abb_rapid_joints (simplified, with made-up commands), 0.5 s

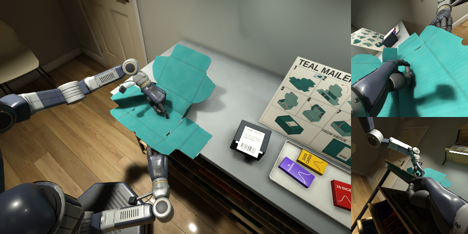R joints 64 -11 -27 105 78 -92 -80, 394 -139 772, 39 61 -69, 47 52 71, 0, tips 33 78 95, 29 108 122, 6 40 64, -10 37 59, -22 37 55. L joints 16 62 -53 63 79 -76 -49, 566 -2 824, 1 -10 -100, -15 98 -10, 0, tips 33 -78 94, 29 -110 121, 6 -40 64, -10 -38 58, -22 -37 55. Torso joints 460. Base. Camera 234 -447 1505, 42 42 -80, 68 -74 -3
T_ROB_R: MoveAbsJ [64.3,-11.0,-26.9,104.7,78.0,-92.2,-80.4], v10, fine, tool0;
T_ROB_R: g_MoveTo 0.0;
T_ROB_R: Set_thumb [32.9,78.0,94.8];
T_ROB_R: Set_index [29.0,108.1,122.0];
T_ROB_R: Set_middle [5.5,40.1,63.7];
T_ROB_R: Set_ring [-9.8,37.4,58.5];
T_ROB_R: Set_little [-21.7,37.2,54.8];
T_ROB_L: MoveAbsJ [15.7,62.0,-53.3,62.9,79.1,-76.3,-49.1], v10, fine, tool0;
T_ROB_L: g_MoveTo 0.0;
T_ROB_L: Set_thumb [32.8,-78.4,94.3];
T_ROB_L: Set_index [29.0,-110.2,121.3];
T_ROB_L: Set_middle [5.6,-40.4,64.2];
T_ROB_L: Set_ring [-9.8,-37.7,58.5];
T_ROB_L: Set_little [-21.7,-37.2,54.8];
Set_torso [459.8];
Set_base [0.0,0.0,0.0];

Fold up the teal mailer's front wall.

T_ROB_R: MoveAbsJ [60.1,-4.4,-35.6,121.3,61.6,-80.0,-56.5], v150, fine, tool0;
T_ROB_R: Set_thumb [33.0,77.6,94.8];
T_ROB_R: Set_index [28.0,111.4,120.5];
T_ROB_R: Set_ring [-9.8,37.6,59.3];
T_ROB_R: Set_little [-21.4,37.2,54.7];
T_ROB_L: MoveAbsJ [15.0,62.4,-54.5,62.1,77.6,-76.5,-48.3], v20, fine, tool0;
T_ROB_L: Set_thumb [33.0,-78.5,94.1];
T_ROB_L: Set_index [27.1,-100.1,124.8];
T_ROB_L: Set_middle [5.6,-40.4,64.1];
T_ROB_L: Set_ring [-9.9,-37.9,58.3];
T_ROB_L: Set_little [-21.4,-37.2,54.7];
Set_base [0.1,0.0,0.0];
